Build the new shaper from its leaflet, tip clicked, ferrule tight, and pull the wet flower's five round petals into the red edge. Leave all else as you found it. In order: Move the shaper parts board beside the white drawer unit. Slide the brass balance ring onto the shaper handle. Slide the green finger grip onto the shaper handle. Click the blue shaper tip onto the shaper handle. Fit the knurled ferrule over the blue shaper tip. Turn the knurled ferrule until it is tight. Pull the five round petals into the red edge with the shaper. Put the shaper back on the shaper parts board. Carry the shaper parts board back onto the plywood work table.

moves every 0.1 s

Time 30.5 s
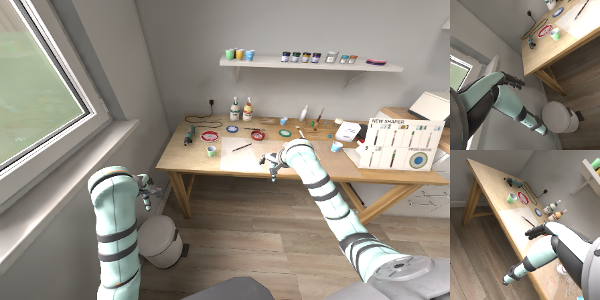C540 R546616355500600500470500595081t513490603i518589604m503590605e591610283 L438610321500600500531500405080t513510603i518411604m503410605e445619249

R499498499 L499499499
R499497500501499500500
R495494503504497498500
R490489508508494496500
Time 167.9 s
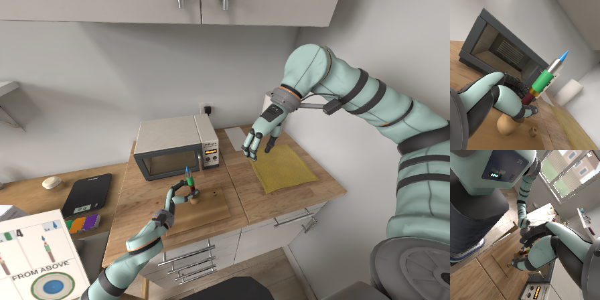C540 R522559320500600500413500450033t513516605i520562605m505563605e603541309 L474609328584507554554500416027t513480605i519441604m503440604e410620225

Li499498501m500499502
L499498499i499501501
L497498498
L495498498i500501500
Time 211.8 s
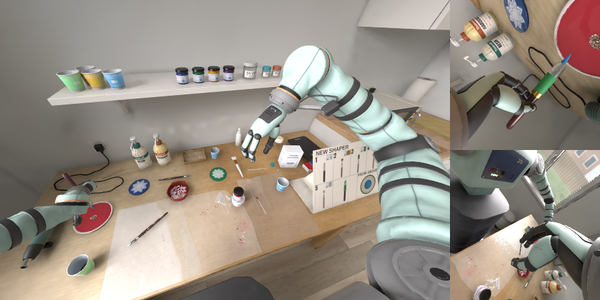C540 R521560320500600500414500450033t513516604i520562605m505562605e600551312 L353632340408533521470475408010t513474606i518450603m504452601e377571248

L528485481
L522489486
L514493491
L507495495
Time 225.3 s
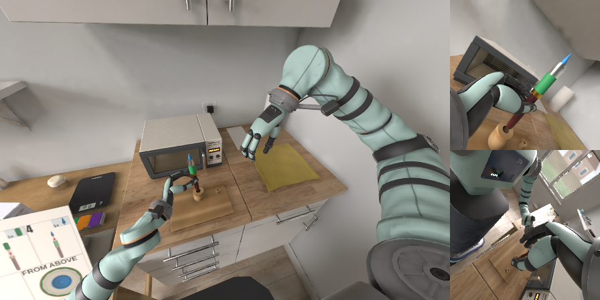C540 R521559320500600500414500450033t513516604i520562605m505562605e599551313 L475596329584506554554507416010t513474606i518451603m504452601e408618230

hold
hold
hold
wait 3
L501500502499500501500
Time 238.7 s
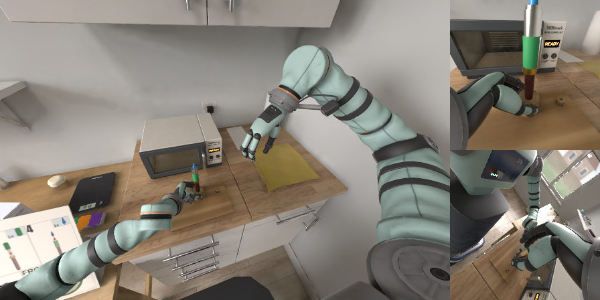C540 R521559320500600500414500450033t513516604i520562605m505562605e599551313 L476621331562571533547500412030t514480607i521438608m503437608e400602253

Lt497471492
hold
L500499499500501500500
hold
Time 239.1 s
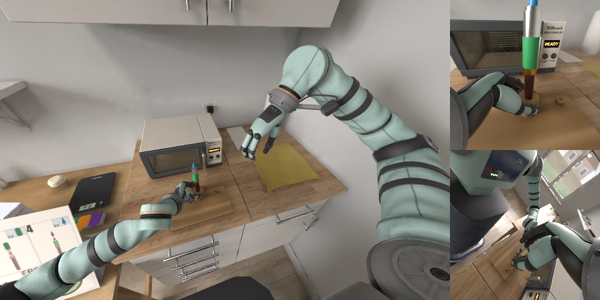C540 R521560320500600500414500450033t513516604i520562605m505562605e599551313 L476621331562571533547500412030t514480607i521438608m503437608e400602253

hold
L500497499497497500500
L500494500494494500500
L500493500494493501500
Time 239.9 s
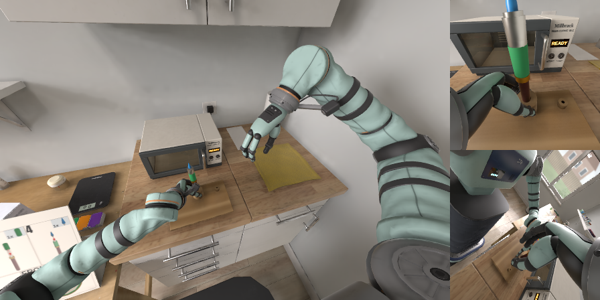C540 R521559320500600500414500450033t513516604i520562605m505562605e599551312 L476618331558575532557490419029t507479606i521439608m503435609e405602257

L499488499
L500489499
L500491499
hold
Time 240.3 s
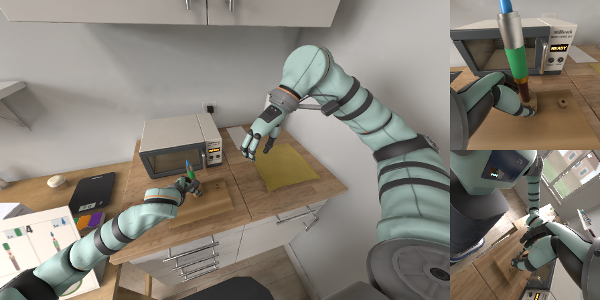C540 R521559320500600500414500450033t513516604i520562605m505562605e599551312 L477614331557576531558489419029t506479606i521439608m503435609e406602259

L499497498
L499497498
hold
hold
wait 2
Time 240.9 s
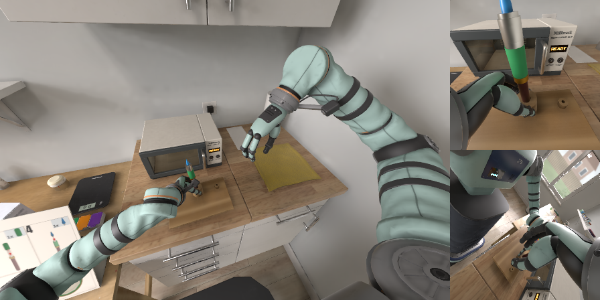C540 R521559320500600500414500450033t513516604i520562605m505562605e599551312 L476614331557576531558489419029t506479606i521439608m503435609e406601259

R499492498 L499491498500501501500
R499484498 L498484498500502501500e495490507
R500478498 L498478498499504501500
R500474498 L497474497499504501500
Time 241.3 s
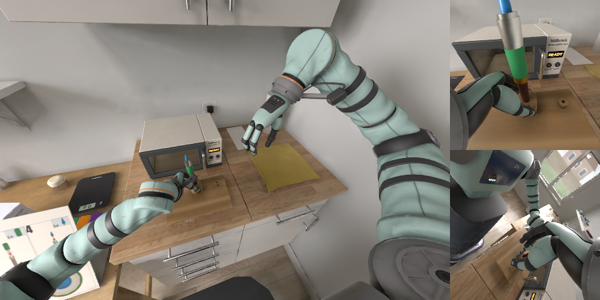C540 R521554320500600500414500450033t513516604i520562605m505562605e598548313 L476608331557577529556490418029t506479606i521439608m503435609e404598261

R499471499 L497470497499505501500
R499471498 L497468497499505502500
R499474498 L497467497499505502500
R499477498 L497468497499506502500
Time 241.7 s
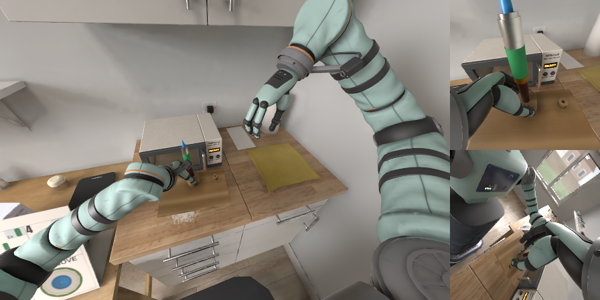C540 R521542320500600500414500450033t513516604i520562605m505562605e595541315 L475596330557578524550490414029t506479606i521439608m503435609e402591266

R500482498 L497469497499506502500
R500488498 L497471497499505501500
R500493498 L498475498499504501500
L498479498499503501500
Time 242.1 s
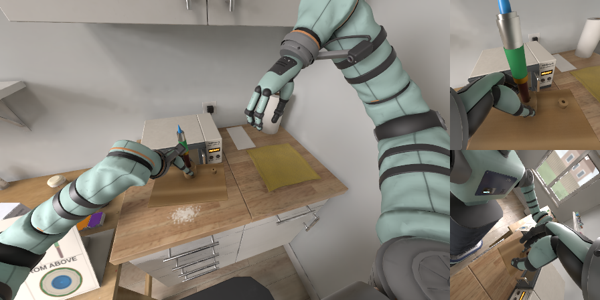C540 R521537319500600500414500450033t513516604i520562605m505562605e593538315 L474583329557580518543490410029t506479606i521439608m503435609e400582270

L499484498499502501500
L499488498
L499493498500501500500
hold
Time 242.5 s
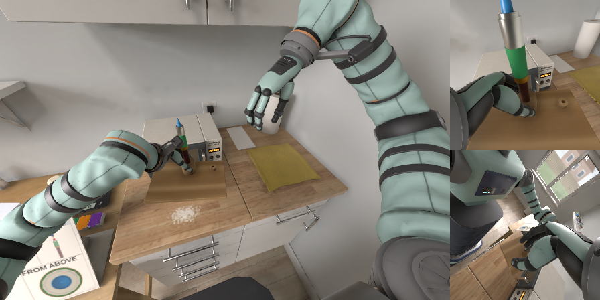C540 R521537319500600500414500450033t513516604i520562605m505562605e593538315 L474580329557581516541490409029t506479606i521439608m503435609e400578272

hold
hold
B496505500
B490515500
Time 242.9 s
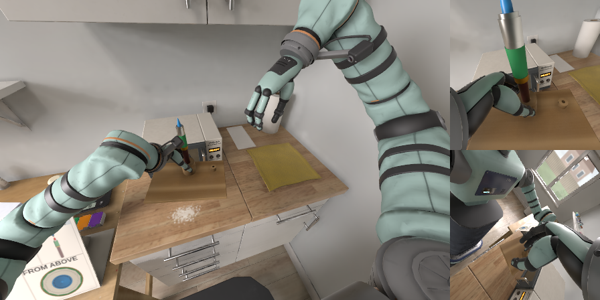C540 R521537319500600500414500450033t513516604i520562605m505562605e593538314 L474580328557581516541489409029t506479606i521439608m503435609e399578271

B483525500
B477534500
B472542501
B468548501
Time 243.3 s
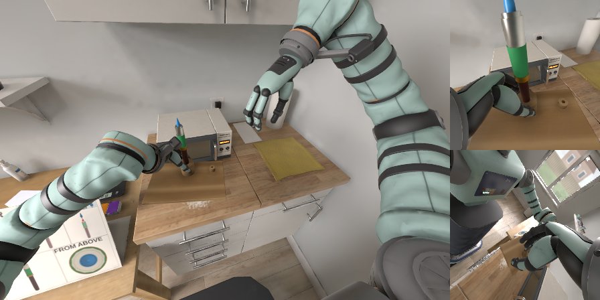C540 R521537318500600500414500450033t513516604i520562605m505562605e592538315 L473580328557581516541490409029t506479606i521439608m503435609e398579270

R499499499 B466552500
B465553500
B466551500
L500498500 B468547500
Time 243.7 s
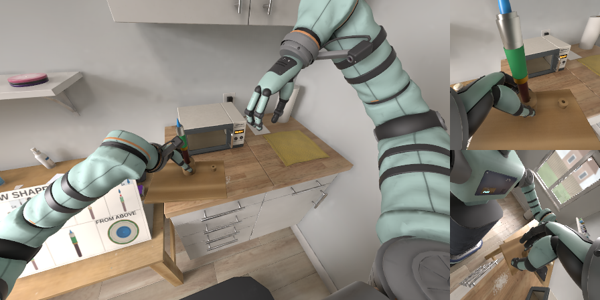C540 R521537320500600500414500450033t513516604i520562605m505562605e596538318 L474580329557581516541490409029t506479606i521439608m503435609e402579275

B472542501
B476535501
B483526500
B490515500
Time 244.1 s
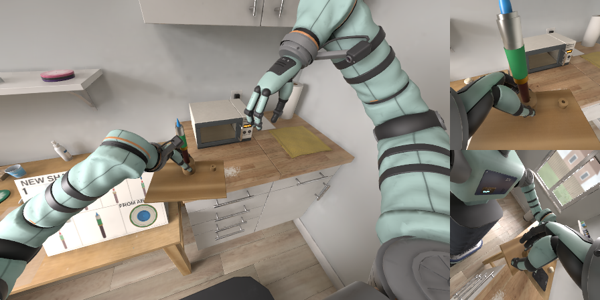C540 R521537320500600501414501450033t513516604i520562605m505562605e595538317 L474580329557580517541490409029t506479606i521439608m503435609e401579274

B496507500
B499506500
B500513500
B501522500
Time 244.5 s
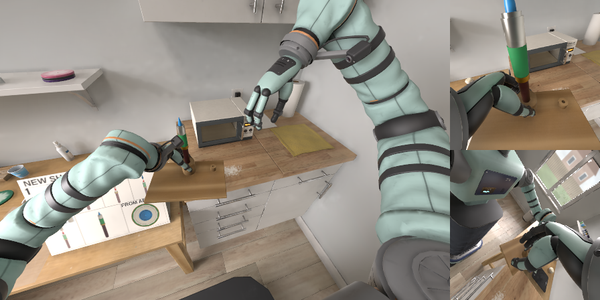C540 R521537320499600500414499450033t513516604i520562605m505562605e592538314 L473580328556581516541489409029t506479606i521439608m503435609e398579271

B501530500
B500538500
B500546500
B500552500
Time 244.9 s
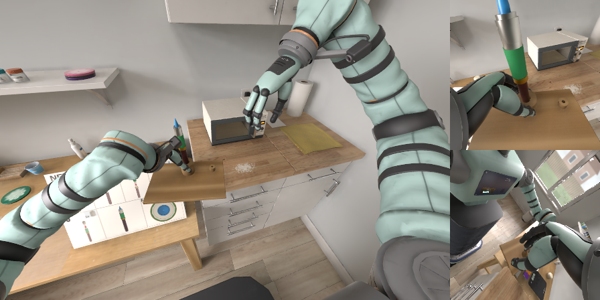C540 R521537319500600500414500450033t513516604i520562605m505562605e592538316 L473580328557581516541490409029t506479606i521439608m503435609e399579271

B500557500
B500562500
B500565500
B499568501
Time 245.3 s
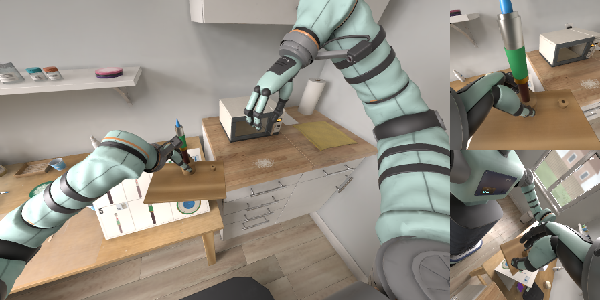C540 R521537319500600500414500450033t513516604i520562605m505562605e596538316 L473580329557581516541490409029t506479606i521439608m503435609e402579273

B499570501
B500570500
B500568500
B500566500
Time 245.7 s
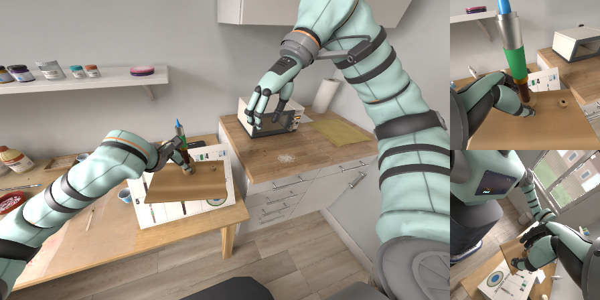C540 R521537320500600500414500450033t513516604i520562605m505562605e594538316 L474580329557581516541490409029t506479606i521439608m503435609e400579272

B500563500
B500560500
B500554500
B500548500
